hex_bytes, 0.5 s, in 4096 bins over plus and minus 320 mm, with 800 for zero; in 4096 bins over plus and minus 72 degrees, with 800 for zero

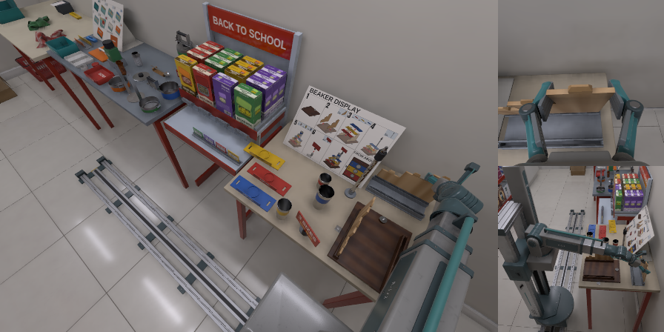R 714 685 419, 51 58 64, 78 0 -63, 71. Base. Camera 1638, 0 81 58, 100 0 0

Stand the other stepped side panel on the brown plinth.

7AF7D162D8008008005E1800800800
